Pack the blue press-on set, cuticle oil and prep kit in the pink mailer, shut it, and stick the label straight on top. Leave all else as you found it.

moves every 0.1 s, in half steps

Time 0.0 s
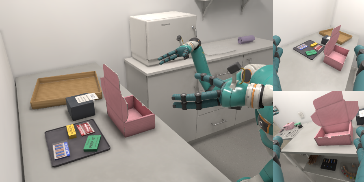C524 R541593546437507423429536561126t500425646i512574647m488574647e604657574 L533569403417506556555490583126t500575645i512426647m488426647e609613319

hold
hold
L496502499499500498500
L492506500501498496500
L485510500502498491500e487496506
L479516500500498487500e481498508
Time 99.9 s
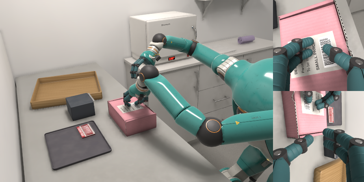C524 R496609527448560439442423474017t500482646i512516647m488516647e579600609 L490627496469576557595523521017t500517645i512483647m488482646e553613412

L512480476
L514496475
L508522483
L502534493t500499500
L501526498
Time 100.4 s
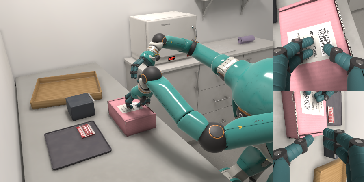C524 R496609527448560439442423474017t500482646i512516647m488516647e579600609 L492627491469576557595523521017t500517645i512483647m488483646e553614406

L497516497
L490496495t500502501
L481482491t500503501
L469480486
L468496484t500501500
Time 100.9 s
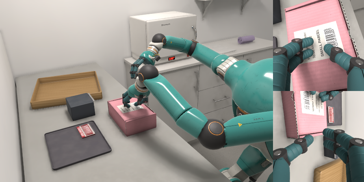C524 R496609527448560439442423474017t500482646i512516647m488516647e579600609 L488624489469577556595523521018t500518646i512483647m488483646e553611408

L480522489e500514506
L491532497t500499500
L496526499
L495528497
Lt500501501
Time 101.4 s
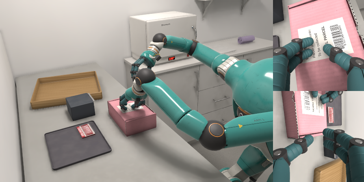C524 R496609527448560439442423474017t500482646i512516647m488516647e579600609 L486627488469575558595523521017t500517645i512483647m488482646e553614408

L493528498t500502501
hold
Lt500503501
R495498506t500493500i500508500m500508500 L493518498t500512501i500492500m500493500
R491486519t500484500i500517500m500516500 L495494497t500523501i500484500m500483500
R490476530t500477500i500523500m500523500 L501466489t500535500i500477500m500470500
R491470534t500480500i500520500m500520500 L515436473t500534498i500481500m500479500
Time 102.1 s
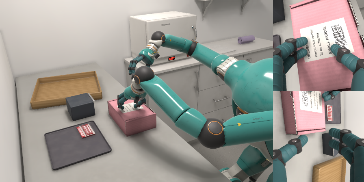C524 R495607530448560439441423474045t500468646i512530647m488530647e580600609 L486624487469577556595522521052t500537646i512469647m488467647e553611408

R492468536e493508498 L524426455t500511499m500489500
R491470532e477530494 L530436445t500497501m500498500
R490476528i500503500e468542491 L531444443t500492501
R489478526 L532442438m500501500
R493480525 L534442438
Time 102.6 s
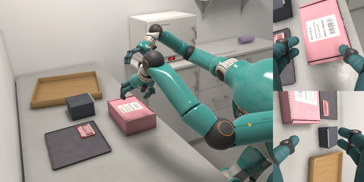C524 R492599539448560439442423474070t500456646i512543647m488542647e575607607 L494606472469576556595523522071t500545645i512458647m488456647e555604396

R496486514e461540482 L530448447e507484475
L520464463t500499500e508484477
L509484481e506488484
hold
hold
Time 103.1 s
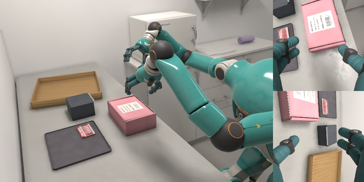C524 R492597541448560439441423474070t500456646i512543647m488542647e570612605 L499597463469576556595523522070t500544645i512458647m488457647e557601390

hold
L500502500
hold
hold
hold
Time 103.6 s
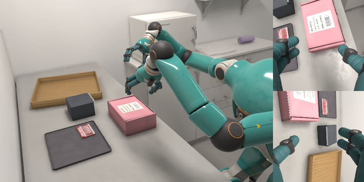C524 R492597541448560439442423474070t500456646i512543647m488542647e570612605 L499598463469577556595523522070t500544645i512458647m488457647e557601390

hold
hold
hold
hold
hold
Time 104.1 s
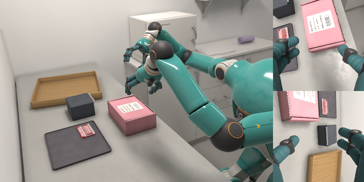C524 R492597541448560439442423474070t500456646i512543647m488542647e570612605 L499598463469577556595523522070t500544645i512458647m488457647e557601390

done
